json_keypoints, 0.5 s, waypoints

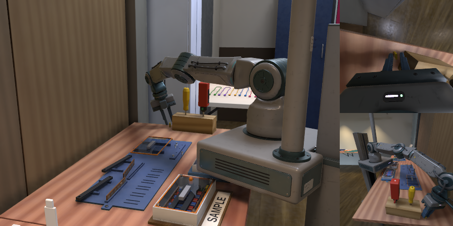R 709 -238 22, -20 -23 -95, -64 -71 31, 19. Base. Camera -439 957 470, 67 -70 -24, -72 -69 0
{"arm": {"points": [733.7, -210.2, 136.6, 721.7, -224.0, 16.5, 696.9, -251.6, 28.4]}, "base": [0.0, 0.0, 0.000]}

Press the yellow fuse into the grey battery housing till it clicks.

{"arm": {"points": [733.1, -210.6, 132.8, 715.3, -231.1, 15.5, 702.6, -245.3, 21.6]}, "base": [-0.2, 0.0, 0.000]}
